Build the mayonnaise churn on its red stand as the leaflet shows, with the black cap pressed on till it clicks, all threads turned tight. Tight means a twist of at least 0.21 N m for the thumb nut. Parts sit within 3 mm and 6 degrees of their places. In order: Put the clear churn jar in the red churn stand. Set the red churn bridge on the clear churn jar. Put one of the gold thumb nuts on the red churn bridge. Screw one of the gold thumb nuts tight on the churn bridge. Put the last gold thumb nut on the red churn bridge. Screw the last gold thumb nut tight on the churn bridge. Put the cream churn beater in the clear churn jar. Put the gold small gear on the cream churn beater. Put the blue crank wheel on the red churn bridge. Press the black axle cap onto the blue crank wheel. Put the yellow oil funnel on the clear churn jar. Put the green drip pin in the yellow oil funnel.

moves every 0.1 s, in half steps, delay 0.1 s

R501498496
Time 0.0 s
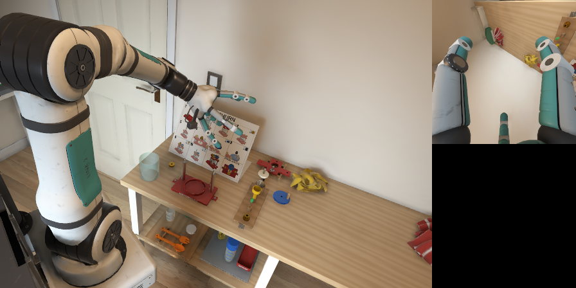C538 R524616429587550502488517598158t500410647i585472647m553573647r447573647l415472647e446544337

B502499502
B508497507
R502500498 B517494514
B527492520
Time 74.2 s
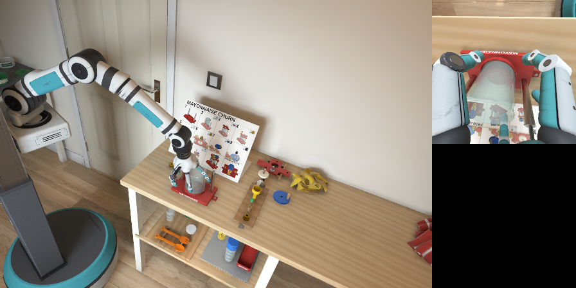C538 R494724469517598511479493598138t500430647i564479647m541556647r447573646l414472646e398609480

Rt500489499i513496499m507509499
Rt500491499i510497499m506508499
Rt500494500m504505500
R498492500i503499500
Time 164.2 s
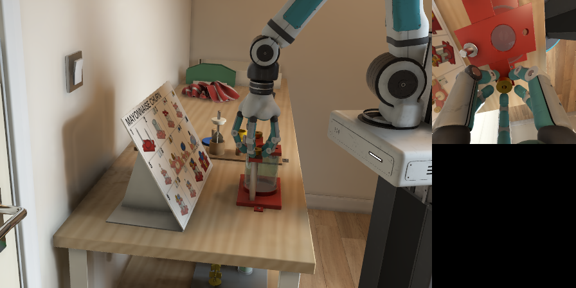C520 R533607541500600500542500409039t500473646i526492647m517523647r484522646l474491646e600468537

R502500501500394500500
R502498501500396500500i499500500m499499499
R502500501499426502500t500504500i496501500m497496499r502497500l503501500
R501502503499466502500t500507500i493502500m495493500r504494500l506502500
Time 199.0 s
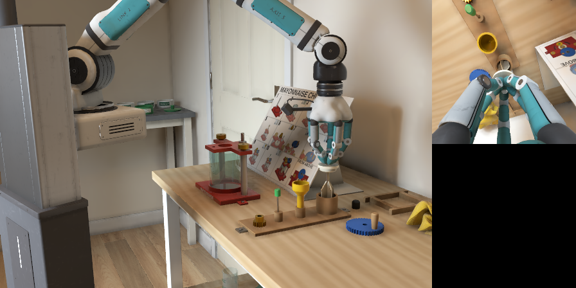C513 R569573531500600500585500553005t500490646i510497647m506509646r494508646l491497647e484458551

R496494500
hold
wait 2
R497482499
R497462499
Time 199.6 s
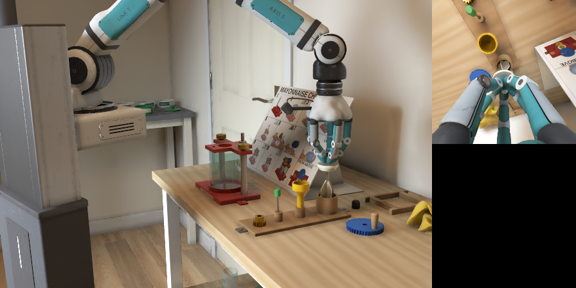C513 R569572531500600500585500553005t500490646i510497647m506509646r494508646l491497647e483457551

R497440499
R495424503
R486408511500502500500
R472402519500504500500
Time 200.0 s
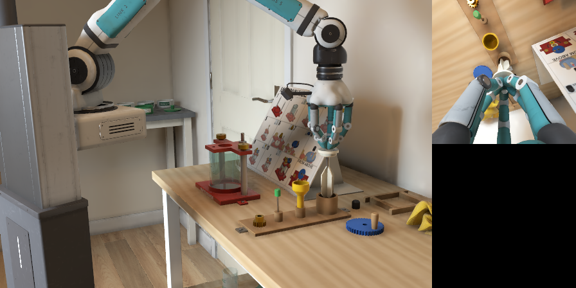C513 R569559531500600500585500552005t500490646i510497647m506509646r494508646l491497647e477452553

R454410533500506500500
R439424547
R430438557501504502500
R423448559501506502500
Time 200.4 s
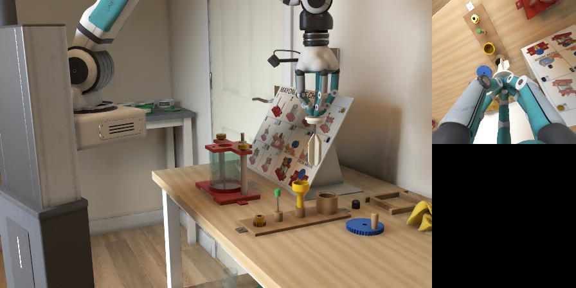C513 R559541539500600500587500550005t500490646i510497647m506509646r494508646l491497647e463441558

R419460563
R418468565500504500500
R416476566
R416482566
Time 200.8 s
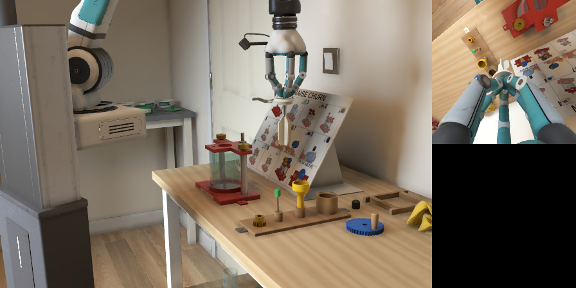C513 R542533553501600499589500546005t500490646i510497647m506509646r494508646l491497647e444433564

R414488567
R414494567501498502500
R416502566501494502500
R419510563501492502500
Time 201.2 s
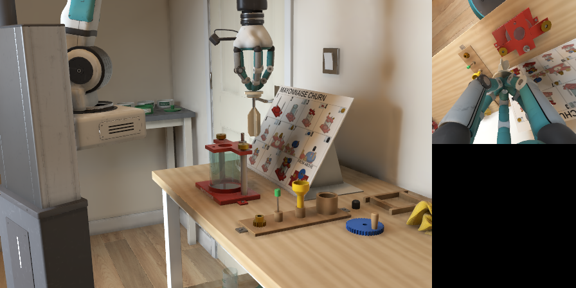C513 R523531567501600499588500547005t500490646i510497647m506509646r494508646l491497647e427430566

R430518554501492502500
R444526543501492502500
R467530527503494501500
R484528512t500511494r511486489l520508485
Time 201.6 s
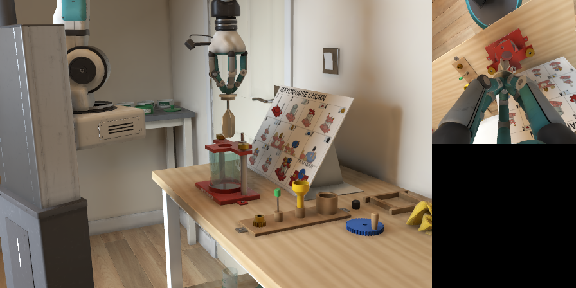C513 R509536579500600499585500552005t500490646i510497647m506509646r494508646l491497647e418430566

R495518503
hold
hold
hold
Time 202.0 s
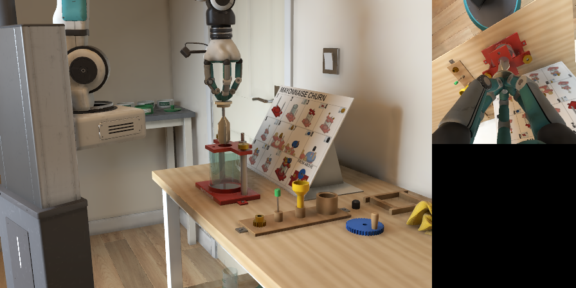C513 R508539580500600500585500553005t500490646i510497647m506509646r494508646l491497647e419430566

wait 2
R502500496
hold
R503500498
R502500499
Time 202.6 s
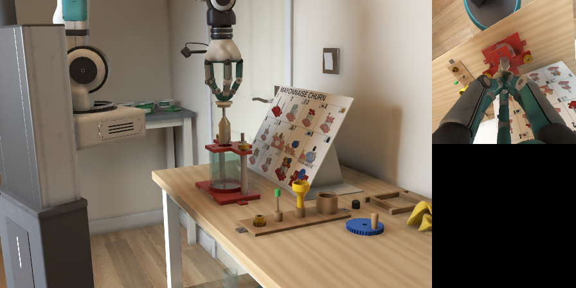C513 R509539579500600500585500553005t500490646i510497647m506509646r494508646l491497647e419430566

hold
hold
R501500497
R501504497503504501500
R502514499
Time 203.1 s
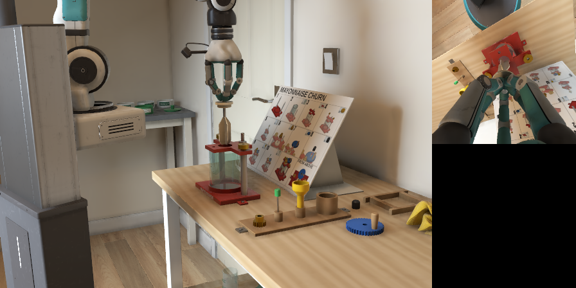C513 R509540579500600501586499552005t500490646i510497647m506509646r494508646l491497647e420430566

R502526499
R500536500
R499540498
R499544498t500511493i482507488l521507485
